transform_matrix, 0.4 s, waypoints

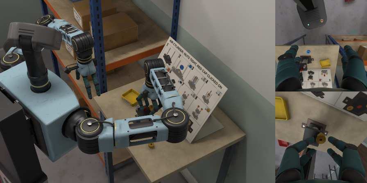R 449 -143 132, -8 -1 -100, 10 -99 0, 33, tips 18 -24 131, 19 25 131, -19 25 131, -19 -24 131. L 290 68 232, 0 0 -100, 27 96 0, 112, tips 19 66 131, 19 -66 131, -19 -66 131, -19 66 131. Base. Camera -340 -859 1255, 51 51 -69, 71 -70 1
right matrix: 0.991 0.101 -0.083 0.449 0.101 -0.995 -0.007 -0.143 -0.083 -0.001 -0.997 0.132; gripper: 0.033; thumb: 0.018 -0.024 0.131; index: 0.019 0.025 0.131; middle: -0.019 0.025 0.131; ring: -0.019 -0.024 0.131
left matrix: -0.963 0.270 0.001 0.290 0.270 0.963 0.000 0.068 -0.001 0.000 -1.000 0.232; gripper: 0.112; thumb: 0.019 0.066 0.131; index: 0.019 -0.066 0.131; middle: -0.019 -0.066 0.131; ring: -0.019 0.066 0.131
base: 0.000 0.000 0.000

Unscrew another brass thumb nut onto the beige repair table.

right matrix: 0.996 -0.032 -0.084 0.448 -0.032 -0.999 0.003 -0.140 -0.085 -0.001 -0.996 0.129; gripper: 0.024; thumb: 0.018 -0.021 0.131; index: 0.019 0.020 0.131; middle: -0.019 0.016 0.131; ring: -0.019 -0.015 0.131
left matrix: -0.963 0.270 0.001 0.290 0.270 0.963 0.000 0.068 -0.001 0.000 -1.000 0.231
